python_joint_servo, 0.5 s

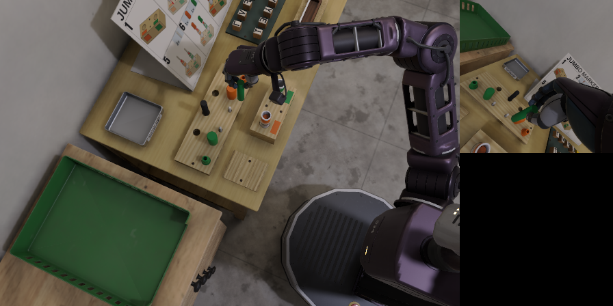R joints 142 37 -117 82 107 -72 35, 547 -168 205, 1 0 -100, 100 8 1, 10, tips 13 27 104, 21 49 105, 6 50 105, -8 35 49, -18 34 45. Torso joints 397. Base. Camera 412 137 920, 13 -21 -97, -91 -41 -3
arm.servo_j([2.481, 0.646, -2.049, 1.428, 1.868, -1.257, 0.619])
arm.gripper.move(0.010)
arm.move_thumb(0.013, 0.027, 0.104)
arm.move_index(0.021, 0.049, 0.105)
arm.move_middle(0.006, 0.050, 0.105)
arm.move_ring(-0.008, 0.035, 0.049)
arm.move_little(-0.018, 0.034, 0.045)
torso.move(0.397)
base.move(0.000, 0.000, 0.000)

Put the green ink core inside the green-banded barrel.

arm.servo_j([2.675, 0.918, -2.138, 1.664, 1.869, -1.332, 0.564])
arm.gripper.move(0.000)
arm.move_thumb(0.014, 0.034, 0.102)
arm.move_index(0.020, 0.045, 0.104)
arm.move_middle(0.005, 0.046, 0.103)
arm.move_ring(-0.008, 0.036, 0.048)
arm.move_little(-0.018, 0.035, 0.044)
